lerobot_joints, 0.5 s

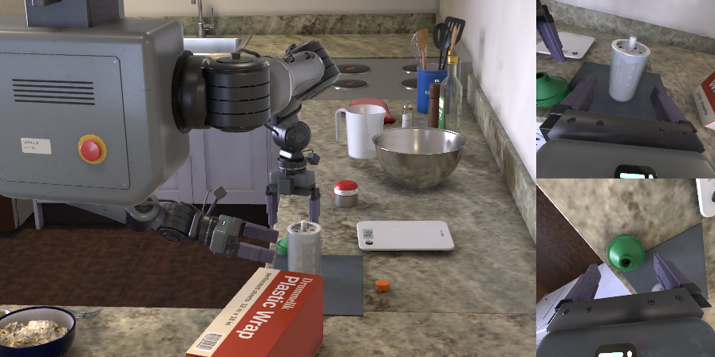R joints 87 11 -127 50 -61 22 -35, 605 -193 75, -6 -2 -100, -18 -98 3, 94. L joints 44 18 -90 82 -3 10 -136, 429 -184 89, 16 -96 -25, -99 -16 0, 94. Torso joints 594. Camera -1264 -662 861, 91 26 -33, 26 -96 -3
{"right_j1.pos": 87.1, "right_j2.pos": 10.8, "right_j3.pos": -126.6, "right_j4.pos": 50.4, "right_j5.pos": -61.3, "right_j6.pos": 21.9, "right_j7.pos": -34.6, "right_grip.pos": 100, "left_j1.pos": 43.8, "left_j2.pos": 18.3, "left_j3.pos": -90.5, "left_j4.pos": 81.6, "left_j5.pos": -2.9, "left_j6.pos": 9.9, "left_j7.pos": -136.0, "left_grip.pos": 100, "t1.pos": 593.5}

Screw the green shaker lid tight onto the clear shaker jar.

{"right_j1.pos": 81.6, "right_j2.pos": 8.3, "right_j3.pos": -128.0, "right_j4.pos": 43.5, "right_j5.pos": -57.8, "right_j6.pos": 22.9, "right_j7.pos": -36.2, "right_grip.pos": 100, "left_j1.pos": 43.9, "left_j2.pos": 18.3, "left_j3.pos": -90.5, "left_j4.pos": 81.6, "left_j5.pos": -2.9, "left_j6.pos": 9.9, "left_j7.pos": -136.0, "left_grip.pos": 100, "t1.pos": 593.6}
